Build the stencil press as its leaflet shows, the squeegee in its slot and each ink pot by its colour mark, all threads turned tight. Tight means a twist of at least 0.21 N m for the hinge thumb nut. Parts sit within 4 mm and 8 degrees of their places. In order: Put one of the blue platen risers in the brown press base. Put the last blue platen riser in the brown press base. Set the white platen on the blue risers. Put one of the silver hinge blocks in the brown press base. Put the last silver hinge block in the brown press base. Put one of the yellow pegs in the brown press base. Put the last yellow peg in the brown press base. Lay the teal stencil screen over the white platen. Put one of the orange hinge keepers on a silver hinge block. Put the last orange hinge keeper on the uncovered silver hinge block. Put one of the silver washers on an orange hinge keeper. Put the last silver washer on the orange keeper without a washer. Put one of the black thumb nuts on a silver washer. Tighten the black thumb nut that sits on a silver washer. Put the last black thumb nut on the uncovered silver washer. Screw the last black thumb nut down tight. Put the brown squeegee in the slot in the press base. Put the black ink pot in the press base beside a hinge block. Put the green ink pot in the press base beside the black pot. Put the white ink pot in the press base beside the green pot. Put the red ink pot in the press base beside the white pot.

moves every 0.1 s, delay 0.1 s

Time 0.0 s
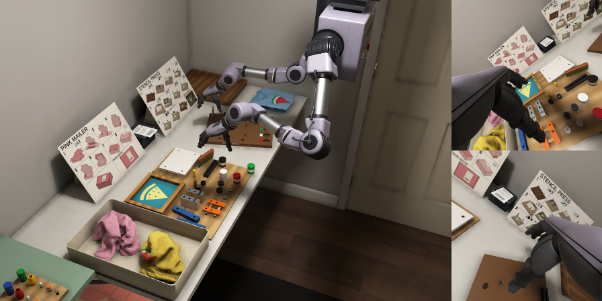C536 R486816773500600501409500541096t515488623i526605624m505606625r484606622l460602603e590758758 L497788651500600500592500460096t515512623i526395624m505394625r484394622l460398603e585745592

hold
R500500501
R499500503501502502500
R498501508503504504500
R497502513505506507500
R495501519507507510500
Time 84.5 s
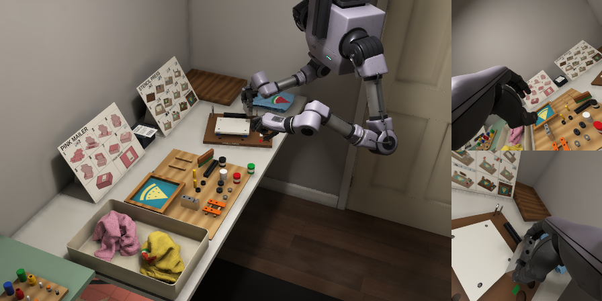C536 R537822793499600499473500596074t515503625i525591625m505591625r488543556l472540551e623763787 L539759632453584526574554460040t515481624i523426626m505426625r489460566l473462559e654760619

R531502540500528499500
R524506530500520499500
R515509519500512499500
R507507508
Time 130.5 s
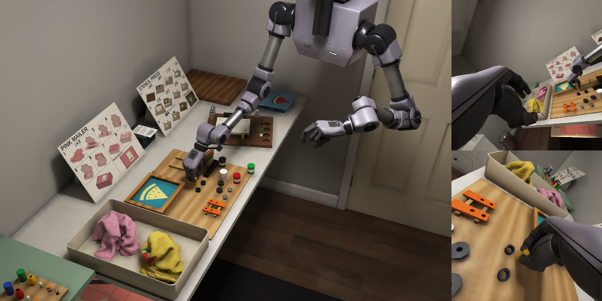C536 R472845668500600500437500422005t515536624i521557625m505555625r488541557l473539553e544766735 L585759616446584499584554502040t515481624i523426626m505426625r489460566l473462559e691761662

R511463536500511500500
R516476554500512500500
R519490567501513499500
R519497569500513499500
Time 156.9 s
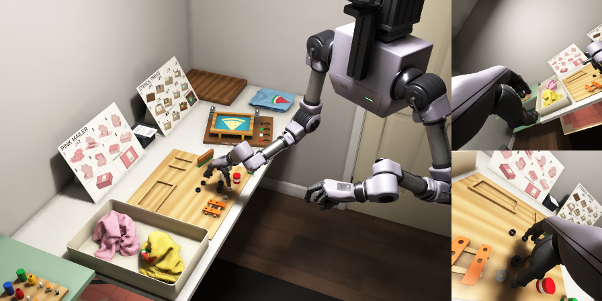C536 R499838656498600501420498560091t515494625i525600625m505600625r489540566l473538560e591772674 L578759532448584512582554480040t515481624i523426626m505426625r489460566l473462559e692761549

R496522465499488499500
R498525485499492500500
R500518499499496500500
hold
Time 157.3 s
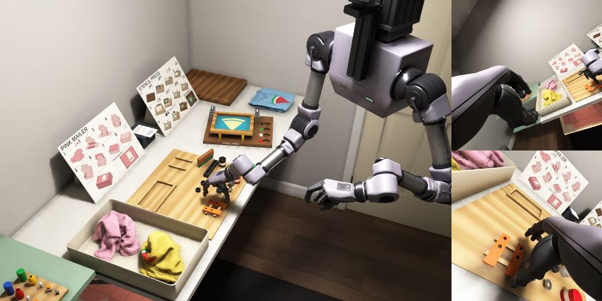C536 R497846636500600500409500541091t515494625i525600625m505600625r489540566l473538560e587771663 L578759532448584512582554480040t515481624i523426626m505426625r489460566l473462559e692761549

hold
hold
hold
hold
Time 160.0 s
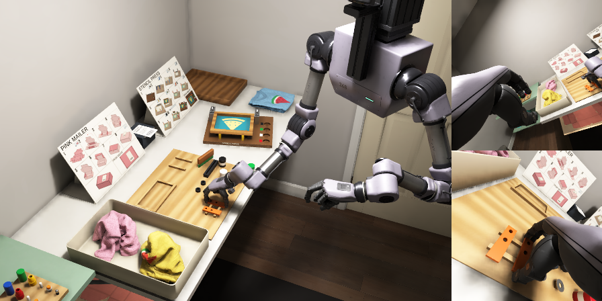C536 R497854637500600500408500540075t515502625i525592625m505592625r489540560l473538555e584771662 L578759532448584513582554480040t515481624i523426626m505426625r489460566l473462559e692761549

R500489500500501500500r500501498l500501498
R500477502500503500500
R501462509500509500500
R501454519500514500500r500501498l500501498
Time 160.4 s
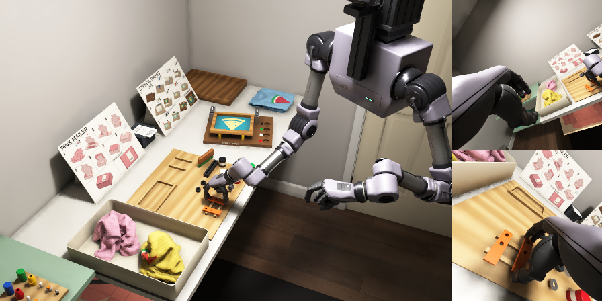C536 R497848637500600499409500542075t515502625i525592625m505592625r488541557l473539553e586771663 L578759532448584513582554480040t515481624i523426626m505426625r489460566l473462559e692761549

R503459538501518500500
R504471555501519499500
R506485567501519499500
R505494571500519500500
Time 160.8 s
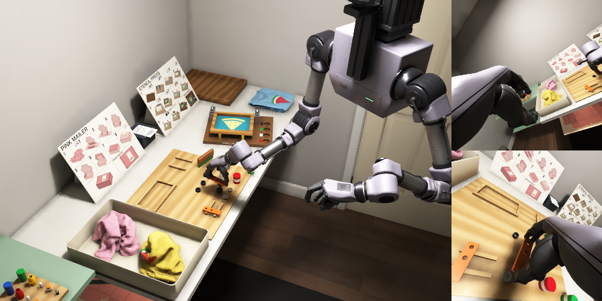C536 R498833654500600499423500564075t515502625i525592625m505592625r488542556l472540551e590772673 L578759532448584513582554480040t515481624i523426626m505426625r489460566l473462559e692760549

R506499572500518500500
R506500572501518499500
R507499572501517499500
R508499570501516500500
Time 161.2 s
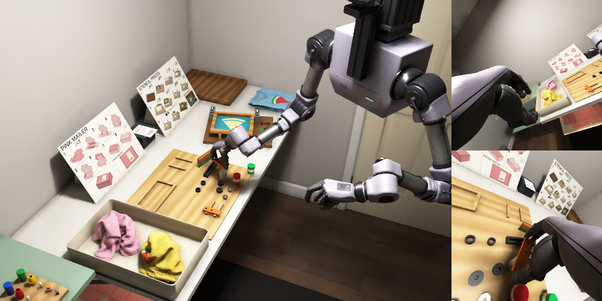C536 R501832684500600499442501581075t515502625i525592625m505592625r488542556l472540551e589769695 L578759532448584513582554480040t515481624i523426626m505426625r489460566l473462559e692760549

R511499572501516500500
R513499571500515500500
R515499568500514500500
R519500570501514499500
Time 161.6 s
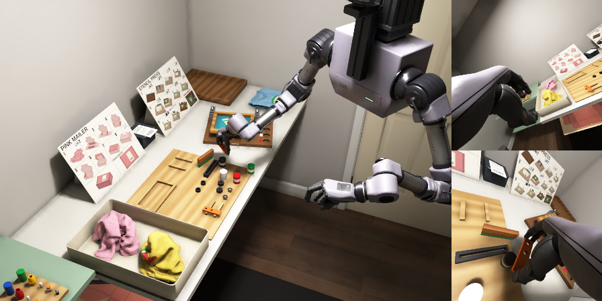C536 R505832713499600499461501592075t515502625i525592625m505592625r488542556l472540551e587759717 L578759532448584513582554480040t515481624i523426626m505426625r489460566l473462559e692760549

R521500569501513499500
R523499567500512500500
R526499568500512500500
R528499565500511500500
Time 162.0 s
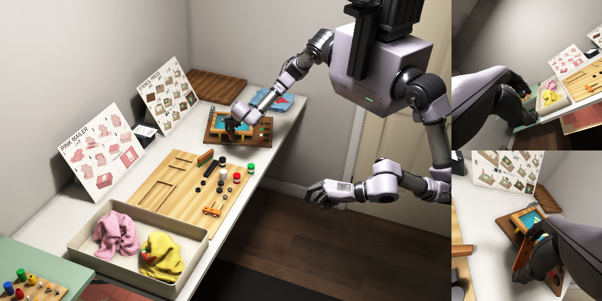C536 R514832741500600500479500598075t515502625i525592625m505592625r488542556l472540551e586742737 L578759532448584513582554480040t515481624i523426626m505426625r489460566l473462559e692760549

R531499565500511500500
R532499563500510499500
R534499563500510499500
R536499563500509500500
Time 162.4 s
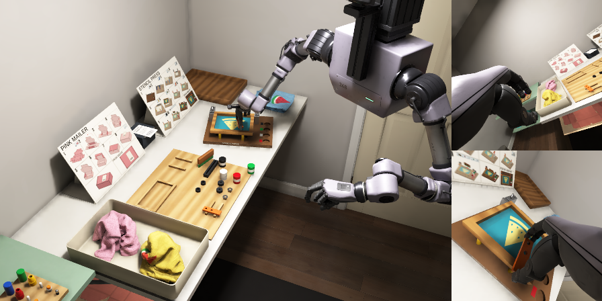C536 R526832768500600499494501600075t515502625i525592625m505592625r488542556l472540551e585725748 L578759532448584513582554480040t515481624i523426626m505426625r489460566l473462559e692760549

R537499562501508500500
R535499560501507500500
R534499558500507500500
R530500553500506500500
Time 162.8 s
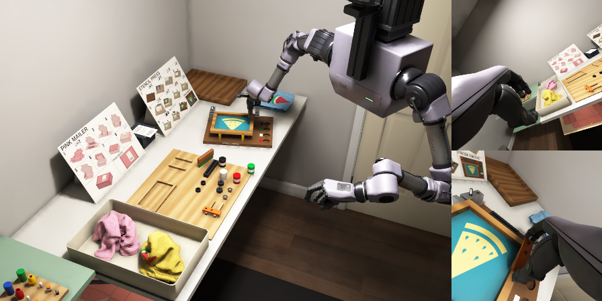C536 R539832790500600500504500600075t515502625i525592625m505592625r488542556l472540551e587718751 L578759532448584513582554480040t515481624i523426626m505426625r489460566l473462559e692760549

R523504540
R515509526501502499500
R508508511
hold
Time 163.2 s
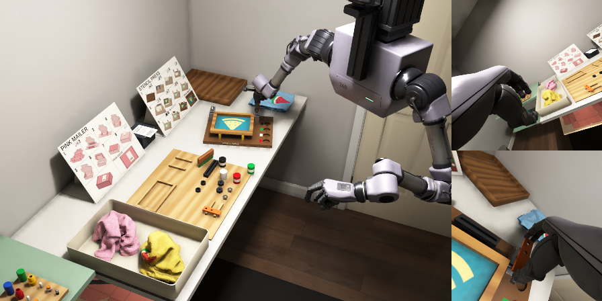C536 R549834809500600499510501599075t515502625i525592625m505592625r488542556l472540551e590724749 L578759532448584512582554480040t515481624i523426626m505426625r489460566l473462559e692761549

hold
R499500500
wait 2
R499501499
R499503499500501499500
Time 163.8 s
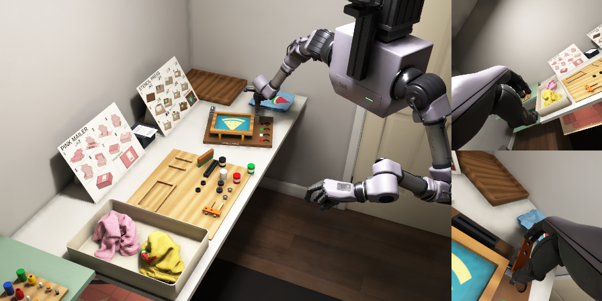C536 R549834809500600500510500599075t515502625i525592625m505592625r488542556l472540551e591725749 L578759532448584513582554480040t515481624i523426626m505426625r489460566l473462559e692761549

R499505499
R499505500
R500506500
R500506500
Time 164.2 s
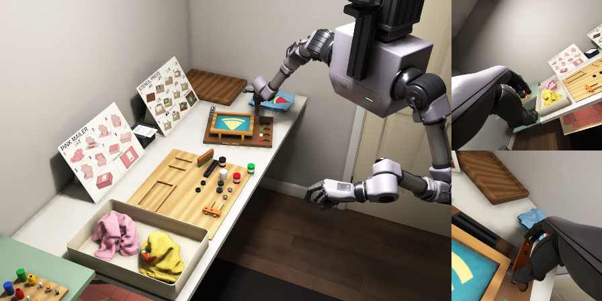C536 R549835808501600500511500599075t515502625i525592625m505592625r488542556l472540551e590728747 L578759532448584512582554480040t515481624i523426626m505426625r489460566l473462559e692761549

R500506500
R500506500
R500506500
R500506500
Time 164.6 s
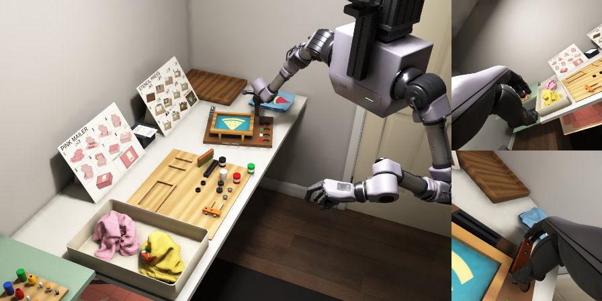C536 R549838809501600500511500599075t515502625i525592625m505592625r488542556l472540551e590732745 L578759532448584512582554480040t515481624i523426626m505426625r489460566l473462559e692761549

R500506500
R500506500
R500506500
R500506500
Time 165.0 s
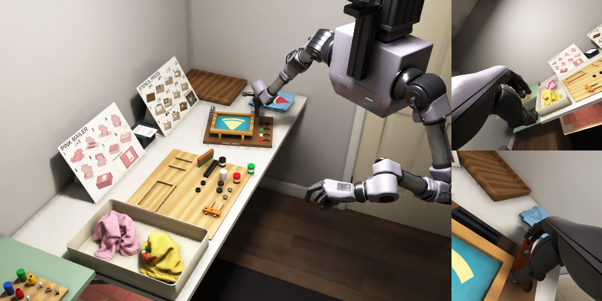C536 R549840809501600500511500599075t515502625i525592625m505592625r488542556l472540551e589735742 L578759532448584512582554480040t515481624i523426626m505426625r489460566l473462559e692761549

hold
hold
R500500500
hold
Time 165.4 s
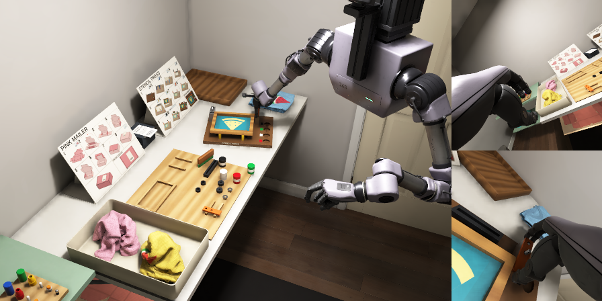C536 R549842809501600500511500599075t515502625i525591625m505592625r488542556l472540551e589737741 L578759532448584513582554480040t515481624i523426626m505426625r489460566l473462559e692761549

hold
Rt503520500m500491500r500501500l500501500
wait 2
R499501499t501513501i500494501m500494500
Rt500503500i500499500m500499500
Rt500499500i500501500m500501500
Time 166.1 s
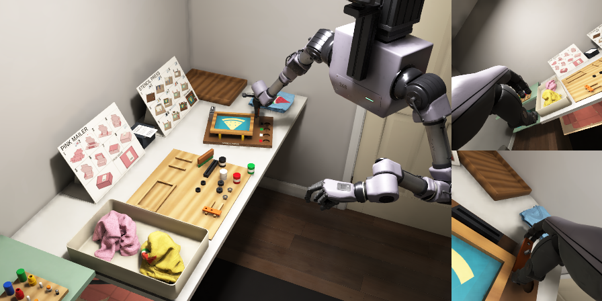C536 R549842809501600500511500599075t515502625i525592625m505592625r488543556l472540551e589737741 L578759532448584513582554480040t515481624i523426626m505426625r489460566l473462559e692761549

hold
Rt500499500i500501500m500501500
Rm500501500
Rt500497500i500503500m500503500
Rm500503500
Ri500503500m500503500r500499502l500499501
Rr500499505l501498505
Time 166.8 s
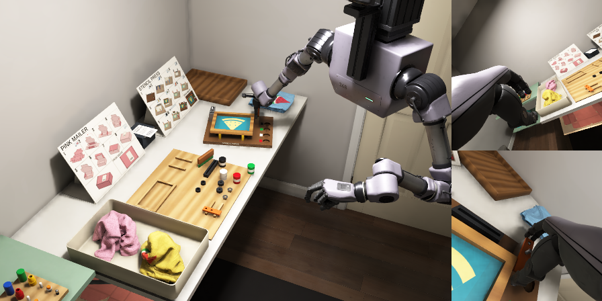C536 R549842808501600500511500599084t515497625i525596625m505596625r488543556l472540551e588738741 L578759532448584513582554480040t515481624i523426626m505426625r489460566l473462559e692761549

Rr500499505l501497505
Rt500499500r500499505l500498505
Rr500499505l500499504
Rr500499504l500500503
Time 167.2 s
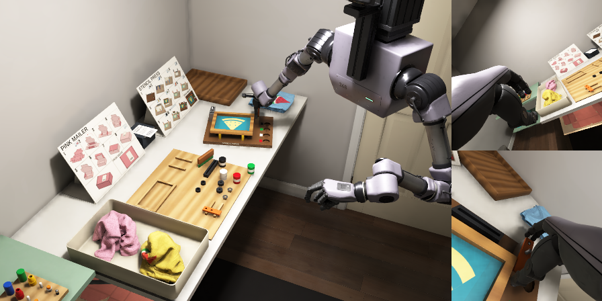C536 R549842808501600500511500599086t515496625i525598625m505598625r488541562l473537557e588738741 L578759532448584513582554480040t515481624i523426626m505426625r489460566l473462559e692761549

Rr500499503
hold
Rl500500501
R501500500
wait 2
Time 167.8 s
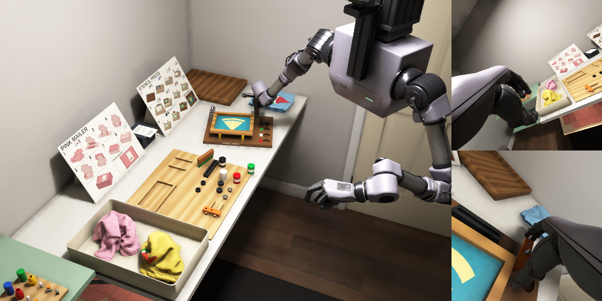C536 R549842808501600500511500599087t515496625i525598625m505598625r489540566l473537560e589738741 L578759532448584513582554480040t515481624i523426626m505426625r489460566l473462559e692761549

hold
R499486500500499500500
R497472498500498500500t500501500i500498500m500498500
R485465490500495500500t500504500i499494500m500495500
R470470476499492500500t500507500i499491500m500492500
